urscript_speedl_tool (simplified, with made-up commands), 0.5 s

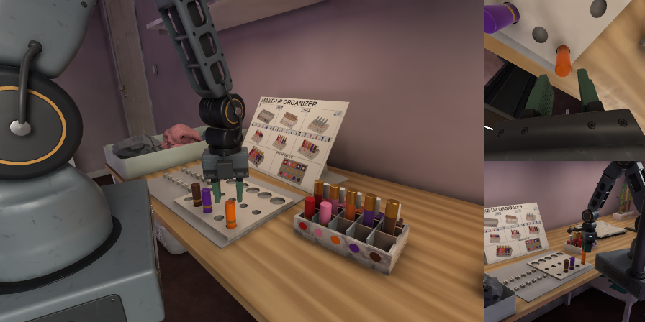R -43 253 501, 0 100 0, 100 0 0, 38. Base. Camera 358, -2 33 94, 100 5 0

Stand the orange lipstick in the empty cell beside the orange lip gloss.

speedl(in_tool([-0.001, 0.001, 0.052, 0.00, 0.00, 0.00]), a=5)
rq_move(153)
set_base([0.000, 0.000, 0.000])
